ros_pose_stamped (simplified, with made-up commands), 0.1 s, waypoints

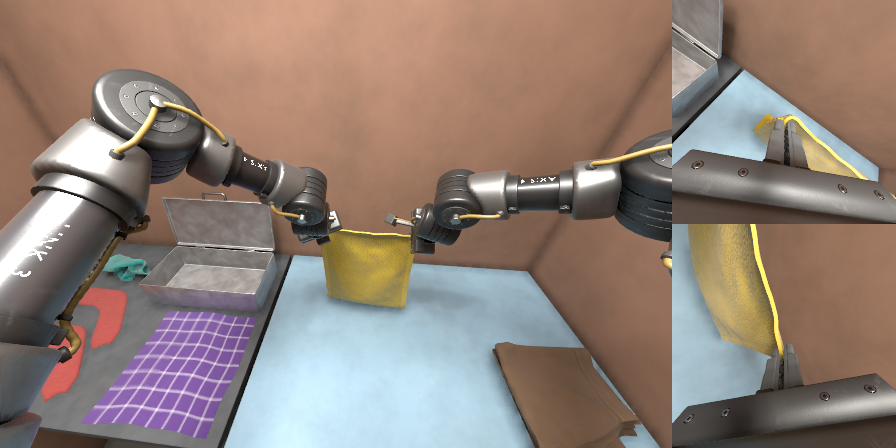R 711 -155 1219, 72 0 -69, 69 0 72, 3. L 707 103 1218, 72 0 -69, 28 -92 29, 3. Base. Head 6 34. Camera 139 9 1641, 82 8 -57, 10 -100 0
right_pose: {position: {x: 0.7110, y: -0.1552, z: 1.2195}, orientation: {x: 0.649, y: 0.651, z: 0.278, w: 0.278}}
right_gripper: {position: 0.0028}
left_pose: {position: {x: 0.7067, y: 0.1030, z: 1.2181}, orientation: {x: 0.900, y: 0.189, z: 0.384, w: 0.079}}
left_gripper: {position: 0.0029}
base: {forward: 0.0000, left: 0.0000, turn_left: 0.000}
head: {pan: 0.100, tilt: 0.602}

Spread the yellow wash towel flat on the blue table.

right_pose: {position: {x: 0.6676, y: -0.1558, z: 1.1761}, orientation: {x: 0.650, y: 0.652, z: 0.275, w: 0.276}}
right_gripper: {position: 0.0000}
left_pose: {position: {x: 0.6627, y: 0.1024, z: 1.1745}, orientation: {x: 0.902, y: 0.189, z: 0.381, w: 0.078}}
left_gripper: {position: 0.0058}
base: {forward: -0.0001, left: 0.0000, turn_left: 0.000}
head: {pan: 0.106, tilt: 0.600}
